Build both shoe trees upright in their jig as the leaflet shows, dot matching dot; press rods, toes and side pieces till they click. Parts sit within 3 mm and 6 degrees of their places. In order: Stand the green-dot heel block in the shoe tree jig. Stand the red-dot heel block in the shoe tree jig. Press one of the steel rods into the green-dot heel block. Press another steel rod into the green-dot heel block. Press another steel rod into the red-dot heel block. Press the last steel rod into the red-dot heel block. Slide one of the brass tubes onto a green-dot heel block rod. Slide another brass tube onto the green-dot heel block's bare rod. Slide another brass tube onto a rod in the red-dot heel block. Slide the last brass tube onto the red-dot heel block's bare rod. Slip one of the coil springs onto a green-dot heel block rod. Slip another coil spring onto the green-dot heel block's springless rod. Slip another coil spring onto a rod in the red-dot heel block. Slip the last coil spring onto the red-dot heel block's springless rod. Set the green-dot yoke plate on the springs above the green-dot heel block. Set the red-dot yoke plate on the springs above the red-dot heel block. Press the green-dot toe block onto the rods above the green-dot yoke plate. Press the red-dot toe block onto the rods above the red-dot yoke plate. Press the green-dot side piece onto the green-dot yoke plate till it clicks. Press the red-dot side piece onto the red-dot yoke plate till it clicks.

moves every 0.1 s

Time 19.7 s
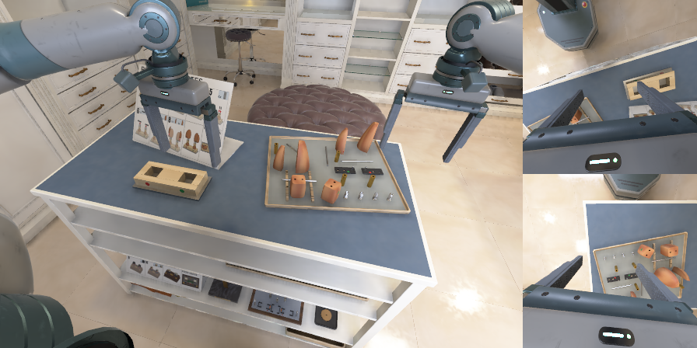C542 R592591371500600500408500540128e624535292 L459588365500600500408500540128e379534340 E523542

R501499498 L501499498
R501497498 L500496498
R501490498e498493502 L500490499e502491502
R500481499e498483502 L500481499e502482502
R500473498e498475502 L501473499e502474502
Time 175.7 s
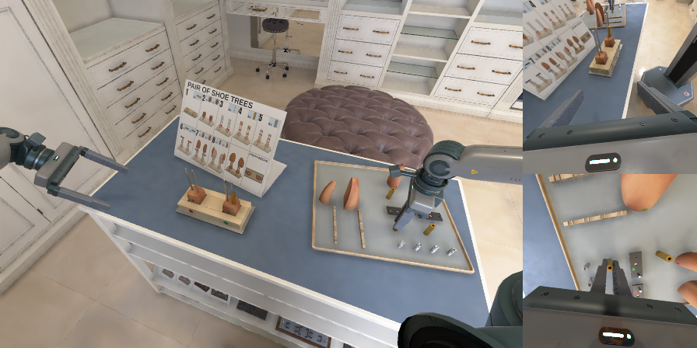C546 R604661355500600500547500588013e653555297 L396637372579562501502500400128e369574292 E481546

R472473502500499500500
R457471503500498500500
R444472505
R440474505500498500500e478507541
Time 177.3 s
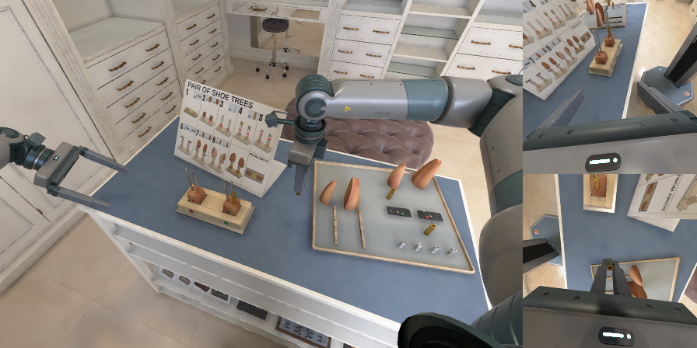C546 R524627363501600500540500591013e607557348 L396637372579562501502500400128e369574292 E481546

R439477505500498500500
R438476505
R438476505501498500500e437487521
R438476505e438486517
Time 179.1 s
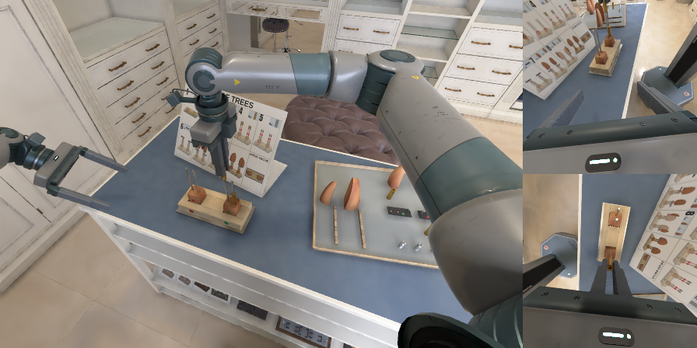C546 R475617369501600500536500593013e560552362 L397637372579562501502500400128e369574292 E481546

R503499500
hold
hold
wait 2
R501501500
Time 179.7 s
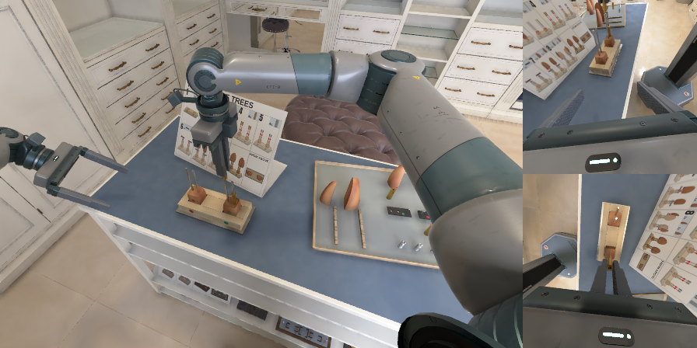C546 R475617369501600500536500593013e560552362 L397637372579562501502500400128e369574291 E481546

R500503500499500500500
R500504500
R500505500
R501505499
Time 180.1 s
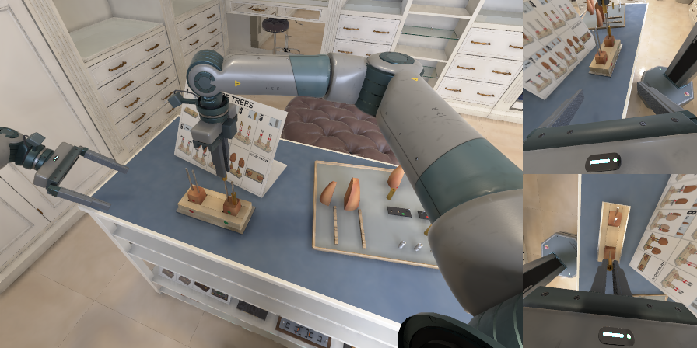C546 R475619369501600499536501593013e560553362 L397637372579562501502500400128e369574292 E481546

R501505499
R501503499
hold
R501500499
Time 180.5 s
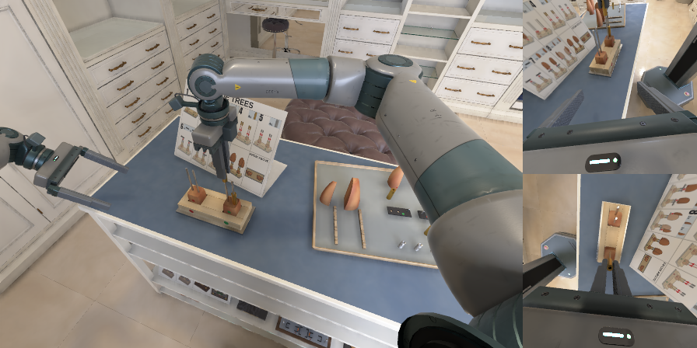C546 R475621369501600499536501593013e560554362 L397637372579562501502500400128e369574292 E481546

hold
hold
R501506499
R501514499
R501524499
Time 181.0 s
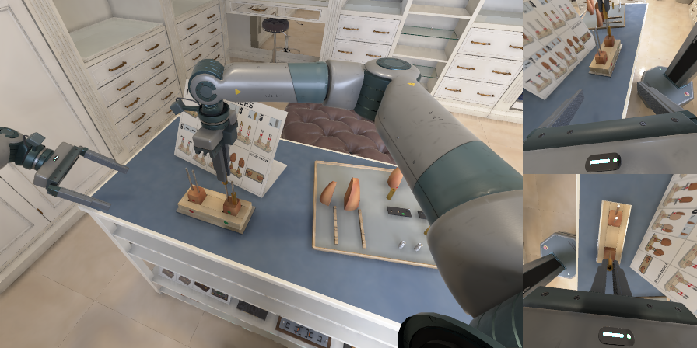C546 R475624369501600499536501593013e560556362 L397637372579562501502500400128e369574292 E481546

R501528499
R501531499
R501531499
R501530499
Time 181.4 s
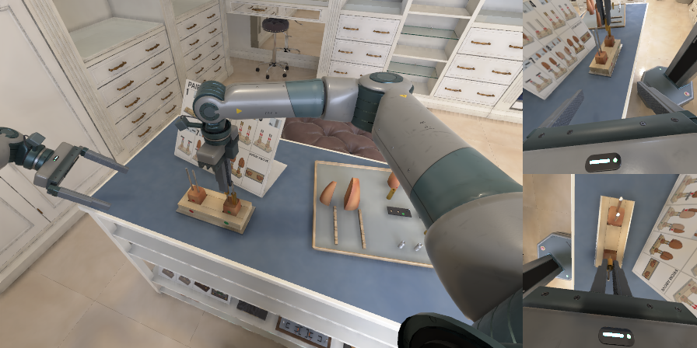C546 R475636369501600499536501593013e559562361 L397637372579562501502500400128e369574292 E481546

R501528499
R502522499
R501515499
R501507499
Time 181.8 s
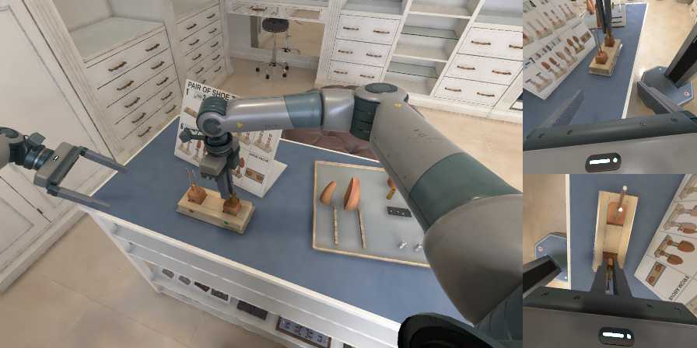C546 R475643369501600499536501593013e559567361 L397637372579562501502500400128e369574291 E481546

R501503499500500500512
hold
hold
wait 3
R501488499
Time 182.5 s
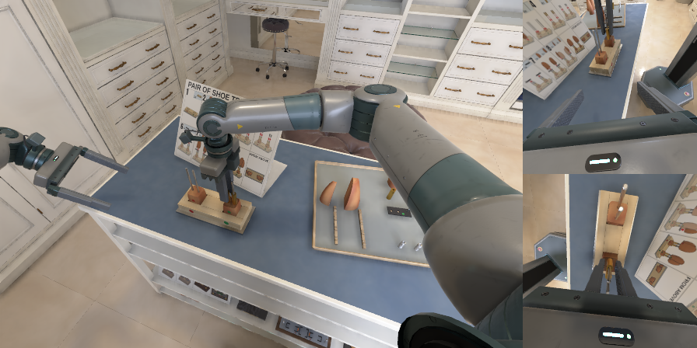C546 R475644369501600499536501593025e559568361 L397637372579562501502500400128e369574292 E481546

R501476499
R501460499
R502449499
R507441500
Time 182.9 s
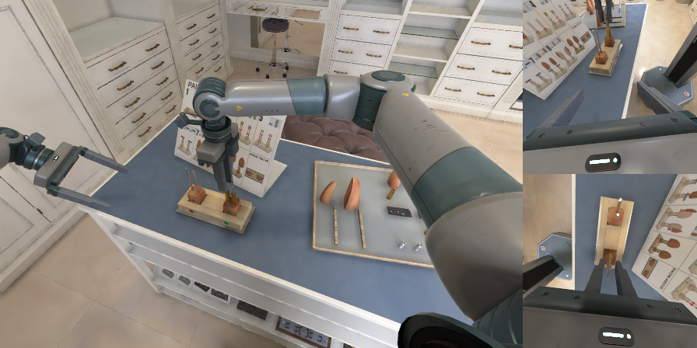C546 R475629369501600499536501593025e560561361 L397637372579562501502500400128e369574292 E481546

R516442501
R533458503e529474499
R550476505500501500500e544484496
R560494506
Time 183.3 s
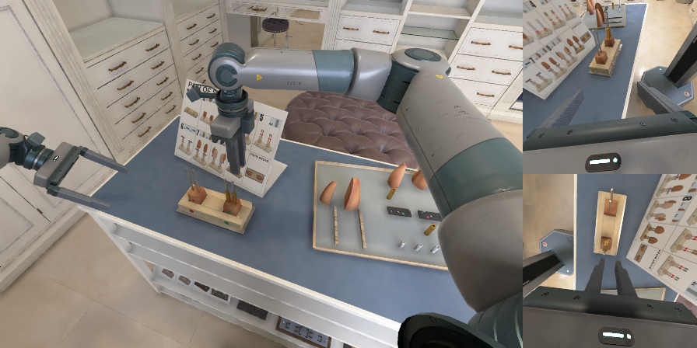C546 R488616371500600500537500593025e570551361 L397637372579562501502500400128e369574292 E481546

R564505506500502500500
R564511506
R563512506500502499508
R563512507
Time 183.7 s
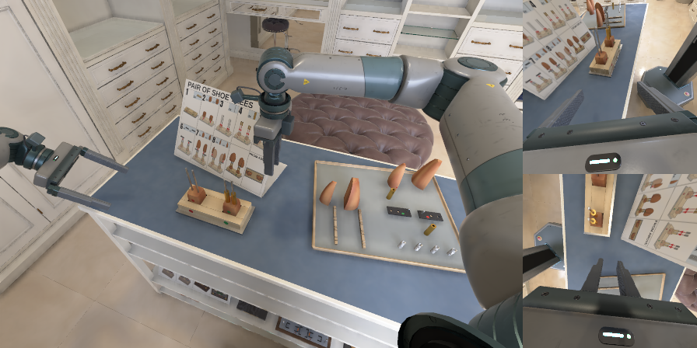C546 R510619373500600500539500592033e591553356 L397637372579562501502500400128e368574292 E481546

R563512506500502499500
R563513506500502500500
R563512506500502500500
R563512506
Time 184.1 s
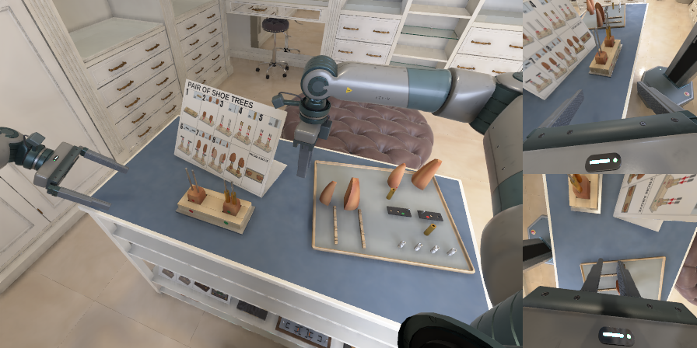C546 R533624376500600500541500591033e610556347 L396637372579562501502500400128e368574292 E481546

R563512507500502499500e543501471
R563512506e540501470
R563512506500502499500e538500469
R562512506e535500469
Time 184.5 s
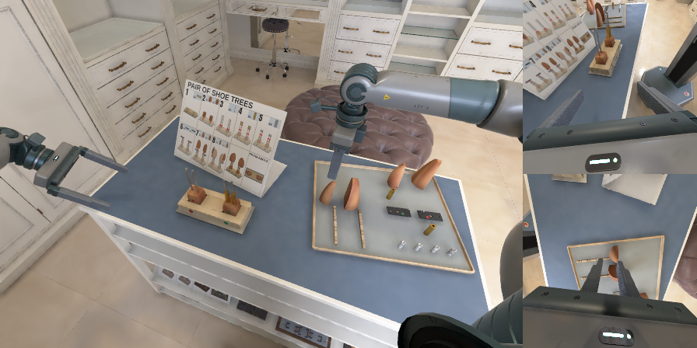C546 R556629379500600500542500591033e626556335 L396637372579562501502500400128e368574292 E481546

R562512506500502500500
R562512507
R562512506500502500500
R562512506
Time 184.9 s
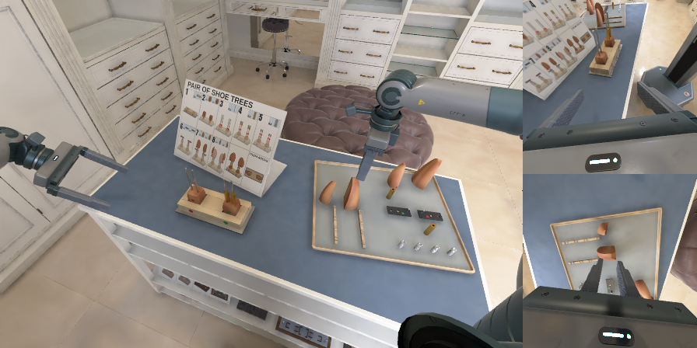C546 R578634381500600499544501590033e637556323 L396637372579562501502500400128e368574292 E481546

R562512506501502499500
R562512506
R561513506501502499500
R555516505
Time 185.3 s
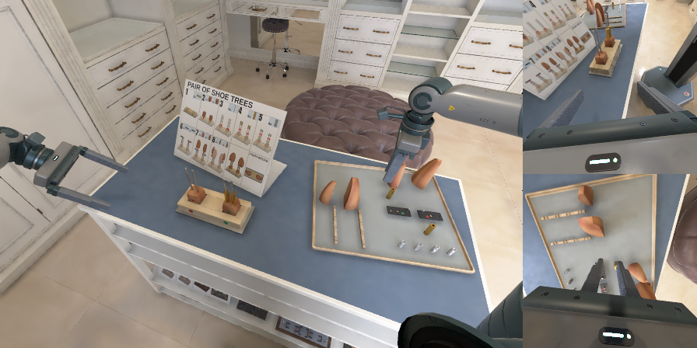C546 R601639384500600500546500589033e645556313 L396637372579562501502500400128e368574292 E481546

R545520504
R528520502
R513518500
R502511500
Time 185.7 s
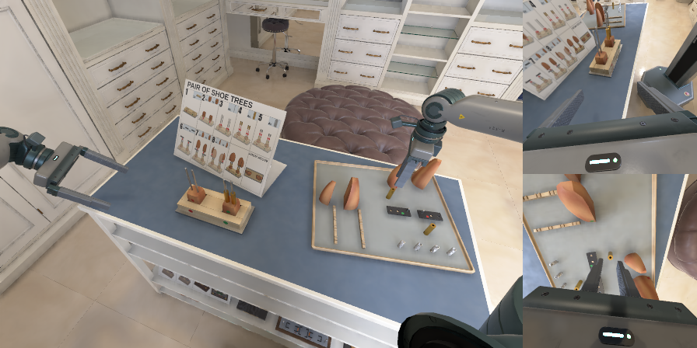C546 R610645385500600500546500589033e646557310 L396637372579562501502500400128e368574292 E481546

R499506499
hold
hold
hold
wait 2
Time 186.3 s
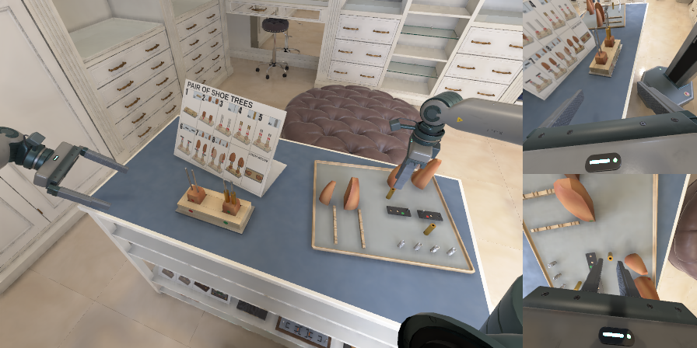C546 R610647385501600500546500589033e646558310 L396637372579562501502500400128e368574292 E481546

R499498499
R498498499
hold
R498498498
hold
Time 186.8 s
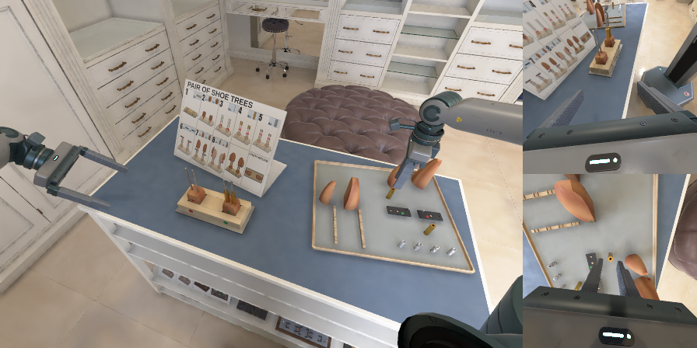C546 R610647385501600500546500589033e646558310 L396637372579562501502500400128e368574292 E481546

hold
hold
R499507500
R499515500500501501500
R499525500e493504511
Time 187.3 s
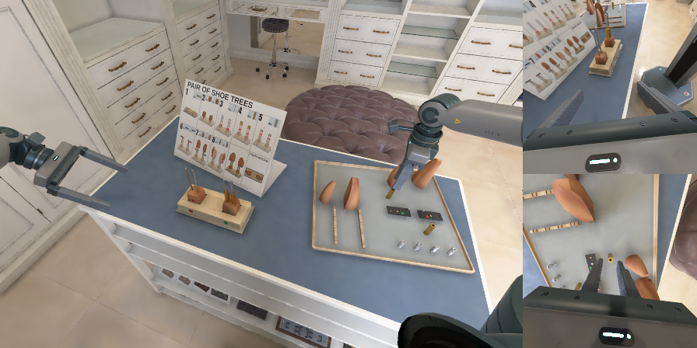C546 R610649385501600500547500588033e646558311 L396637372579562501502500400128e368574292 E481546

R499530500e493505510
R499527500
R499521499
R499511498
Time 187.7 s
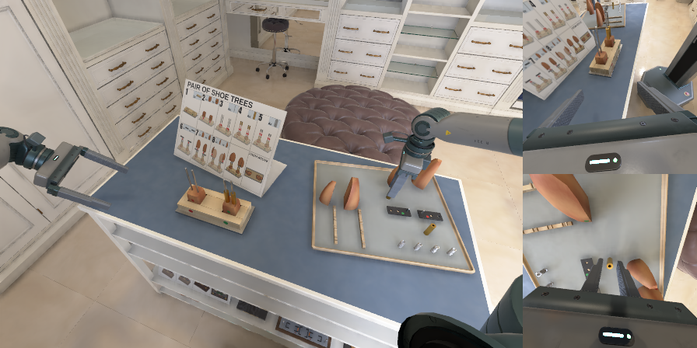C546 R610660385500600500547500588033e644560314 L396637372579562501502500400128e368574292 E481546

hold
hold
hold
R500499499500500500473
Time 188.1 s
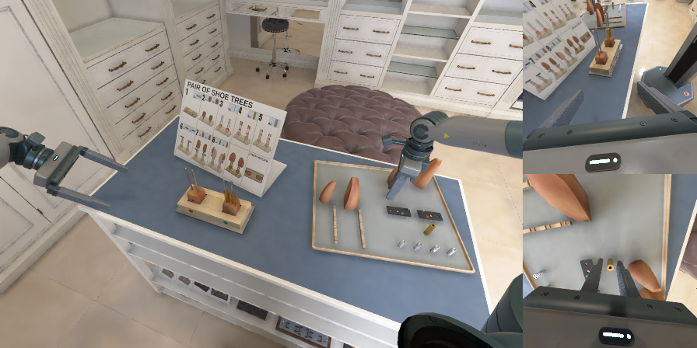C546 R610661385500600500547500588033e644560314 L396637372579562501502500400128e368574292 E481546

hold
hold
hold
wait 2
R499488499
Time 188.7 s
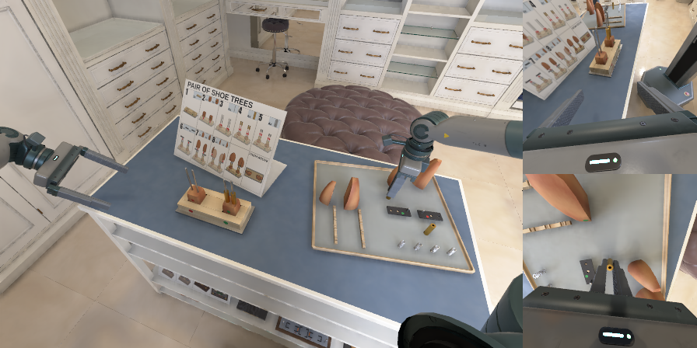C546 R610661385500600500547500588014e644560314 L396637372579562501502500400128e368574292 E481546

R499477499
R499460499
R496449499
R487443500
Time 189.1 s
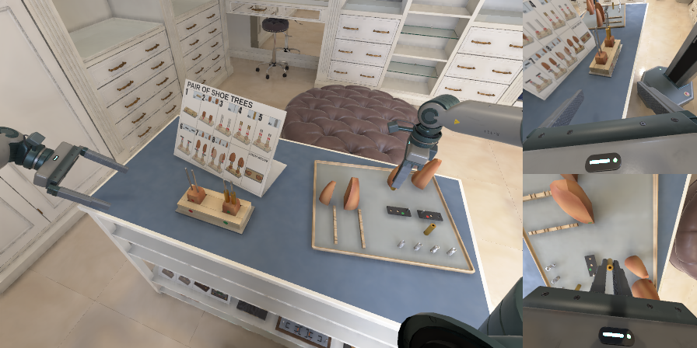C546 R609647385500600500547500588014e646557311 L396637372579562501502500400128e368574292 E481546

R475446501500499500500
R460457503
R448470505
R441481506500499499500
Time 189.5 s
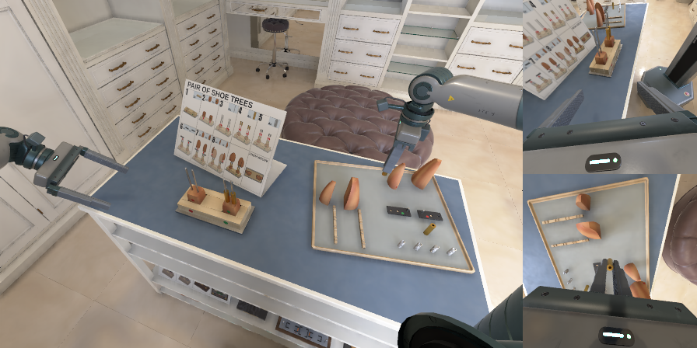C546 R595633387500600500546500589014e643555315 L396637372579562501502500400128e368574292 E481546

R438488505500498499500e473500535
R437489505500498500500e469501537
R436490504e467500537
R437490503500499501500e464501537
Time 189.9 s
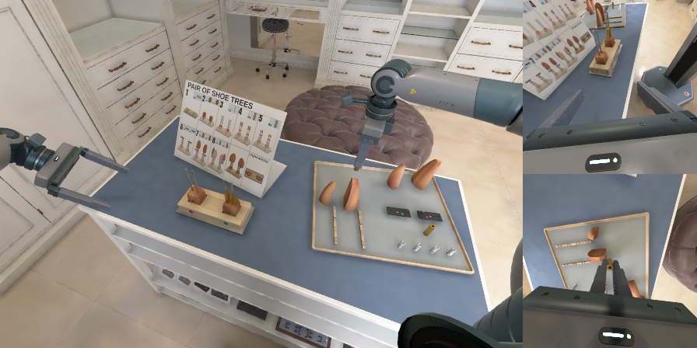C546 R572630389501600500545500589014e634556327 L396637372579562501502500400128e369574292 E481546

R437491502e462502536
R436490502500498501500e460500535
R436491500
R437490499500498500500
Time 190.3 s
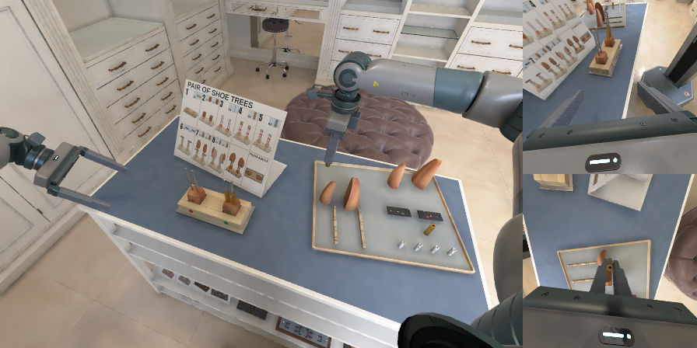C546 R549627390500600500543500590014e621556339 L396637372579562501502500400128e368574292 E481546

R437490498
R437490497501498500500
R437490496
R437491495
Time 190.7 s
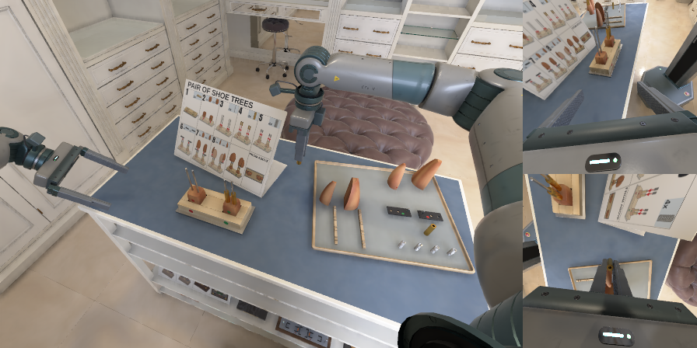C546 R529624390501600500541500591014e605556350 L396637372579562501502500400128e368574292 E481546

R437491494500499501500e447497523
R437491492500498501500e445495521
R438490491
R438490490
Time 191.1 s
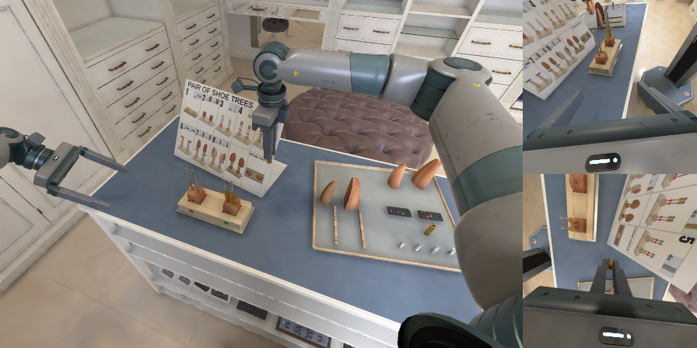C546 R504620388500600500540500592014e586554357 L397637372579562501502500400128e369574291 E481546

R438490490501499500500
R438491488500498500500
R439491487
R439491487
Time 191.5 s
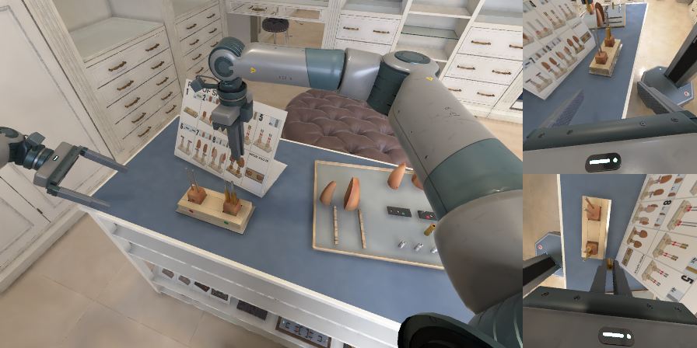C546 R481617384501600500538500592014e566553361 L397637372579562501502500400128e369574291 E481546

R439491486501499501500
R441491486501498501500
R445492486
R454495489
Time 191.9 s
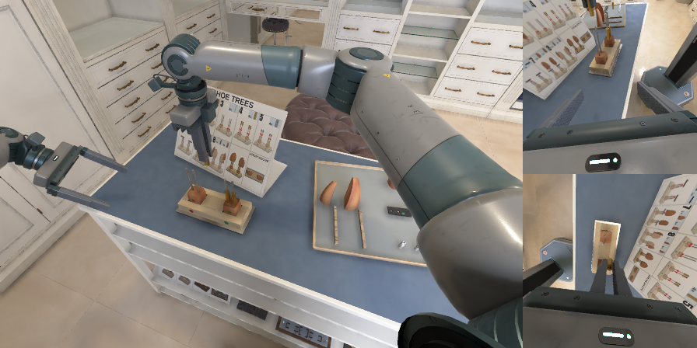C546 R460615380500600500537500593014e546551362 L397637372579562501502500400128e369574291 E481546

R465499491
R477503494
R486506496
R494505498
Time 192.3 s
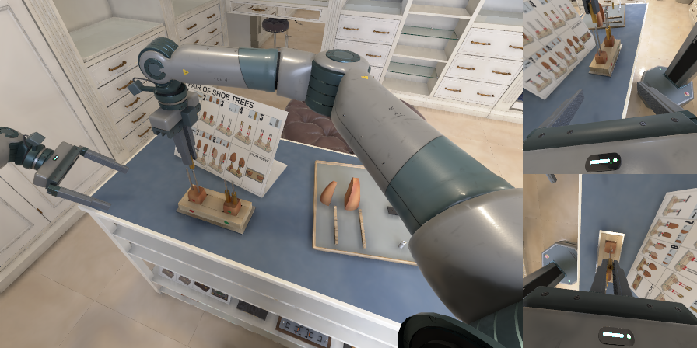C546 R451616378500600500537500593014e535551360 L397637372579562501502500400128e369574291 E481546

R498503498500499500500
hold
hold
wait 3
R503499500
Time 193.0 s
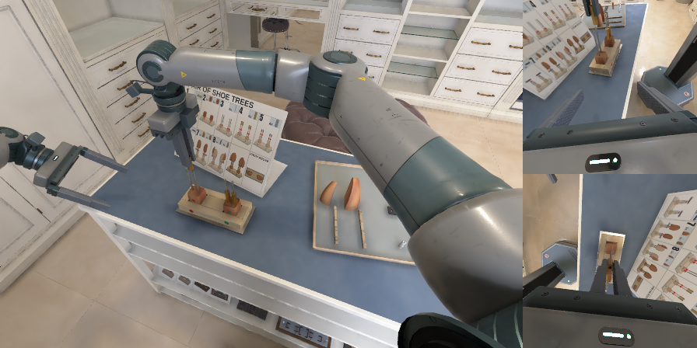C546 R451617378500600500536500593014e534552360 L397637372579562501502500400128e369574291 E481546

R504499500
hold
hold
hold
hold
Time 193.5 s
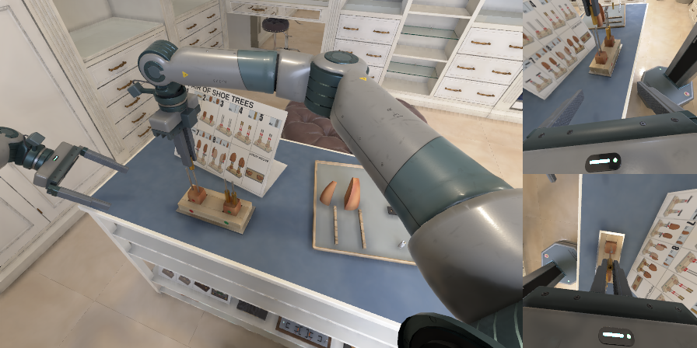C546 R451617378500600500536500593014e535552360 L397637372579562501502500400128e369574291 E481546

R502500499
R502503500
R503505501
R502505500
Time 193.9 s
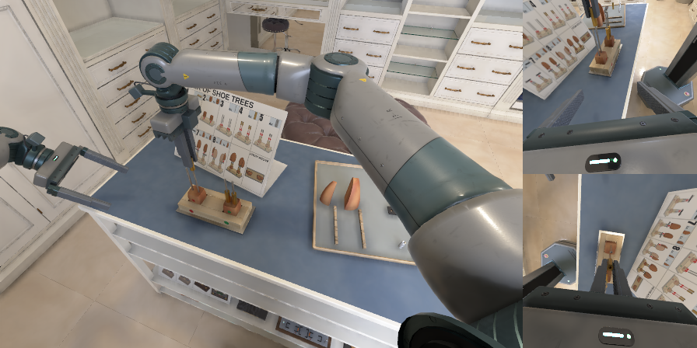C546 R452619378500600500536500593014e535553360 L397637372579562501502500400128e369574291 E481546

R502505500
R501505499
hold
hold
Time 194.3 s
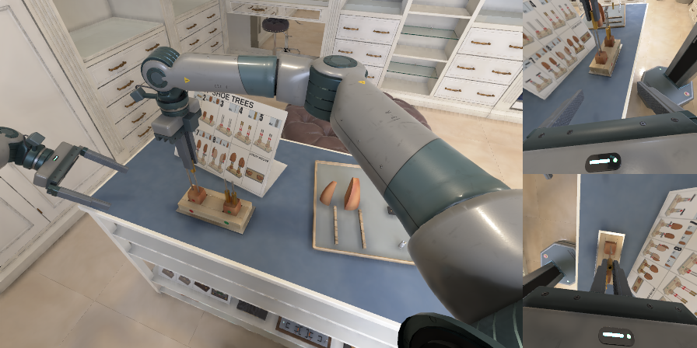C546 R452620378500600500536500593014e535554360 L397637372579562501502500400128e369574291 E481546

hold
R502507499
R502515499
R502524499
R501528499
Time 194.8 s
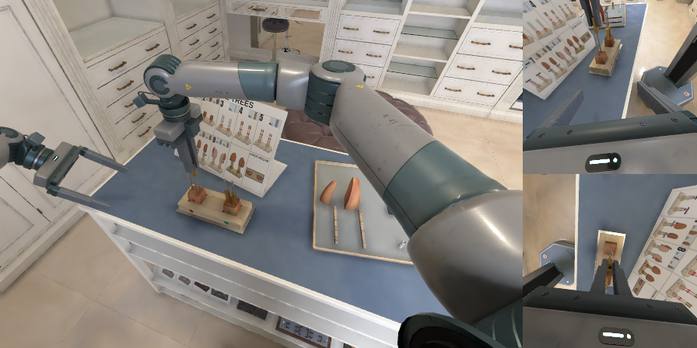C546 R452625378500600500536500593014e535557360 L397637372579562501502500400128e369574291 E481546

R501531499
R502532499
R502529500
R502527499
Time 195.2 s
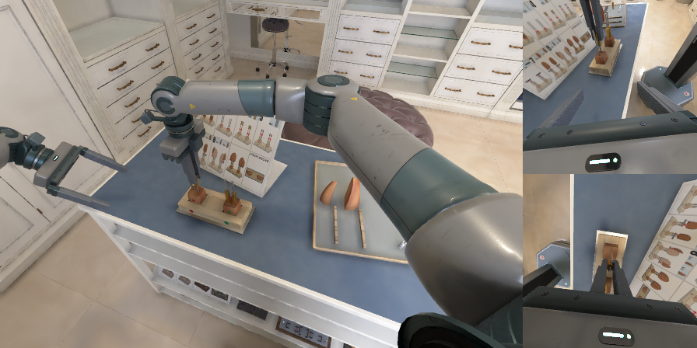C546 R452637378501600500536500593014e535563359 L397637372579562501502500400128e369574291 E481546

R501521499
R501515499
R501507499
R501502499500500500512
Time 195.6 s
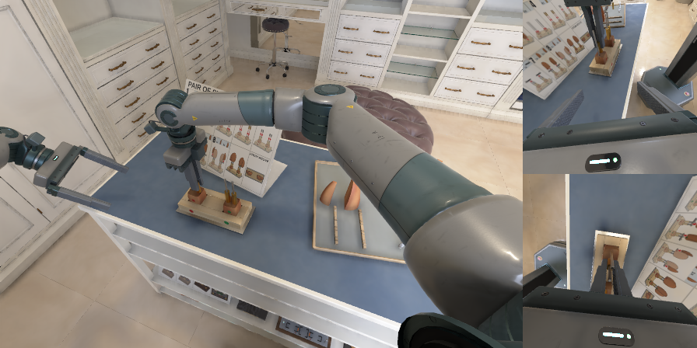C546 R452643378500600500536500593014e534567359 L397637372579562501502500400128e369574291 E481546

R502500499
hold
hold
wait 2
R501489499
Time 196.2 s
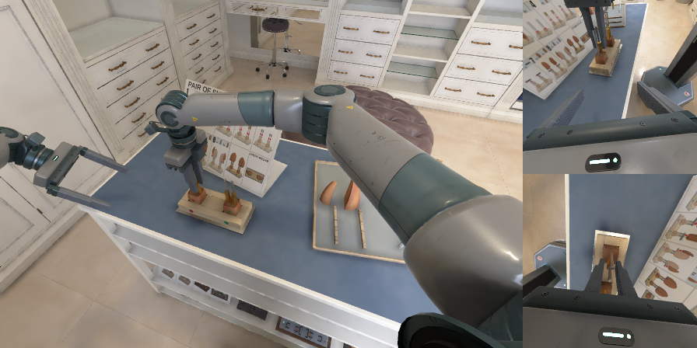C546 R452644378501600500536500593026e534567359 L397637372579562501502500400128e369574291 E481546

R501477499
R501461499
R502450499
R507443498
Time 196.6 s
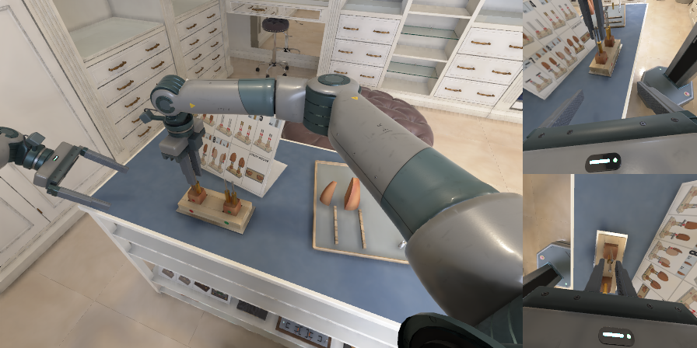C546 R452632378500600500536500593026e535561360 L397637372579562501502500400128e369574291 E481546

R515442497
R531455495500501500500
R547472493
R558491491
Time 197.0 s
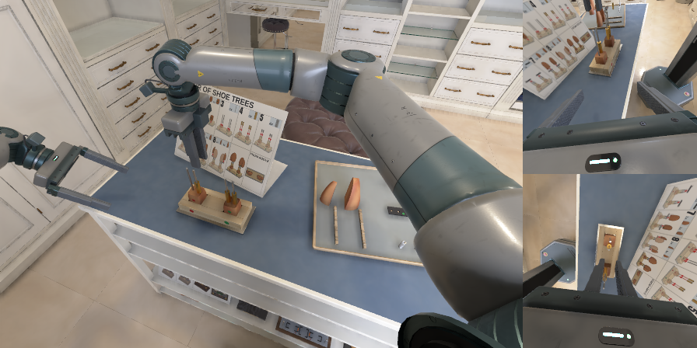C546 R461616377500600501536499593026e545552362 L397637372579562501502500400128e369574292 E481546

R562502490499501500500
R563509489
R563511489499502499500e559505496
R563512489
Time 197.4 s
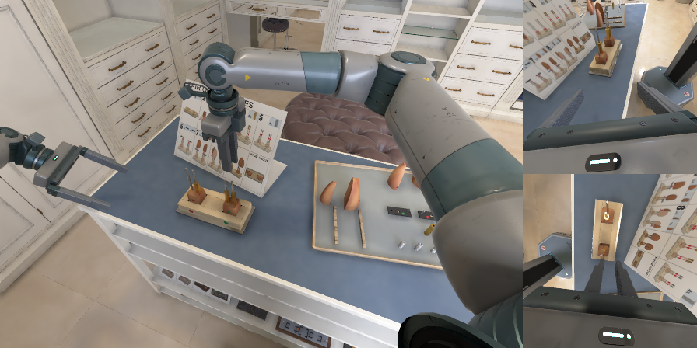C546 R482617373500600501538499593026e567553361 L397637372579562501502500400128e369574291 E481546

R563512489
R563512489499501500500
R563512489500502500507
R562511489
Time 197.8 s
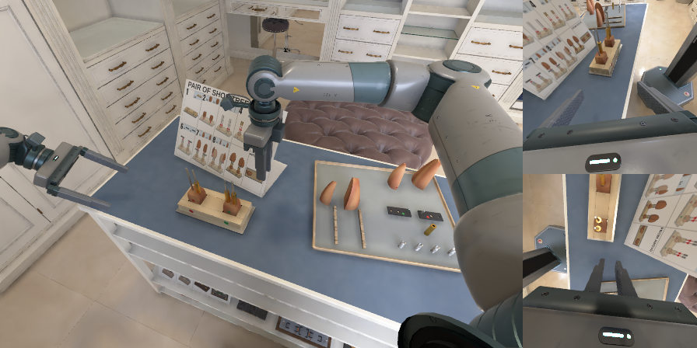C546 R505622370500600501539499592032e589555356 L397637372579562501502500400128e369574292 E481546

R562511489
R561511489499501499500
R561511489
R561510490499502499500e551501469
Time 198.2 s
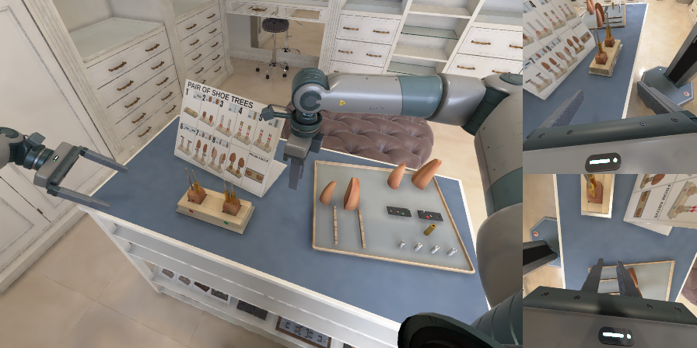C546 R527626366500600501540499591033e610557347 L396637372579562501502500400128e368574292 E481546

R562511490e552498465
R562511490
R561511489500501500500
R561510489
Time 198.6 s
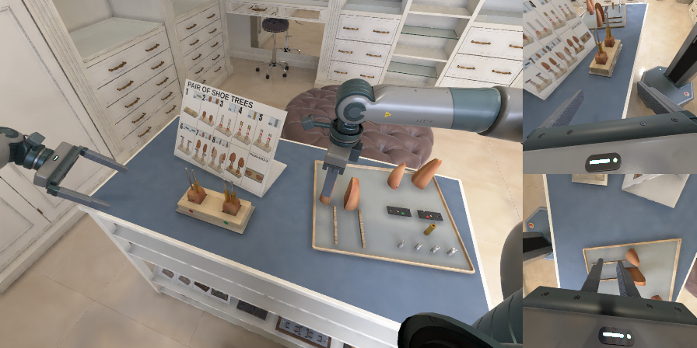C546 R549630363500600500542500591033e629557333 L396637372579562501502500400128e368574292 E481546

R561510489500501500500
R561510489
R561510489500502499500
R561511489
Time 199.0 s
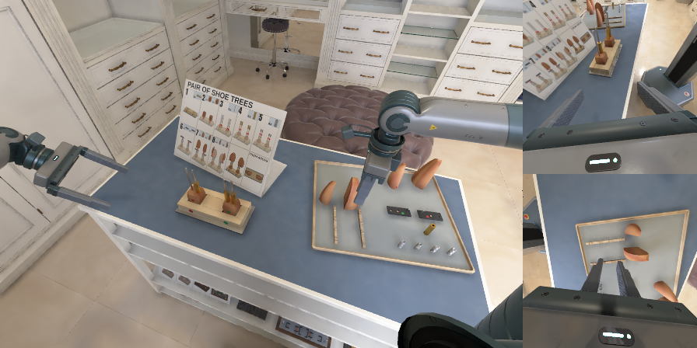C546 R571634359500600500543500590033e644556315 L396637372579562501502500400128e368574292 E481546

R561511489
R561510489500501500500
R561510490
R561510490500502500500
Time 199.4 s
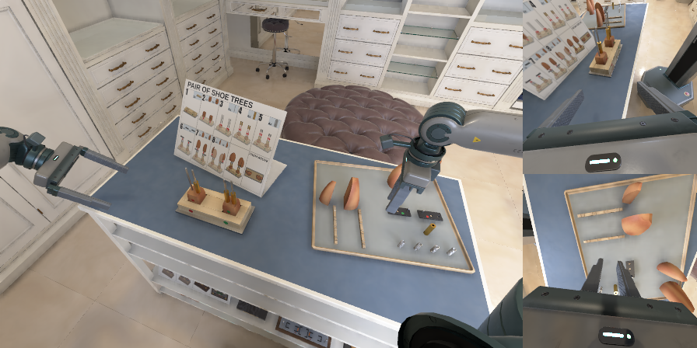C546 R593639356500600500545500590033e653553297 L396637372579562501502500400128e368574292 E481546

R560510489
R559510489
R556510490500501499500
R547509491e507497476 Le504501503
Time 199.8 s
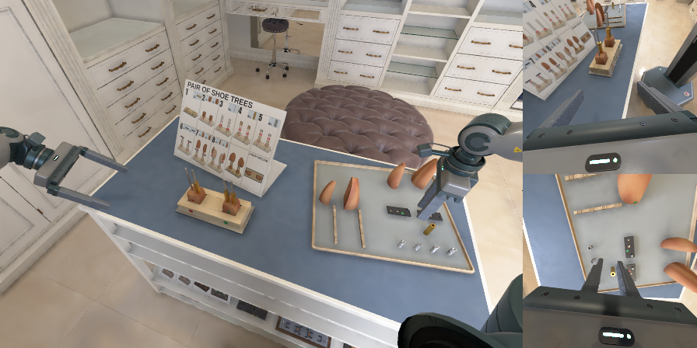C546 R615643352500600500546500589033e658549283 L396637372579562501502500400128e368574292 E481546

R537508493
R525507495501501500500
R517506496
R508505497
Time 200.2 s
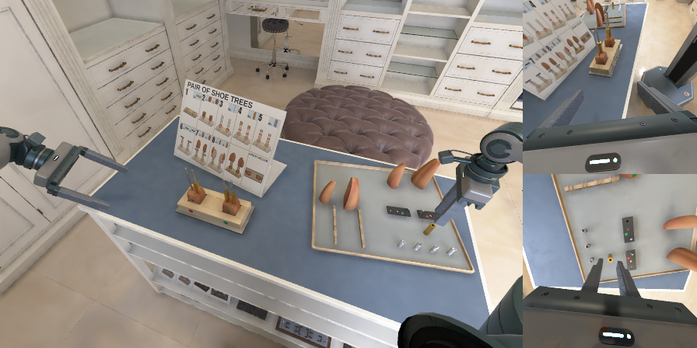C546 R626646351500600500547500588033e659549277 L396637373579562501502500400128e368574293 E481546

hold
R500500499
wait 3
R499499499
R497499499
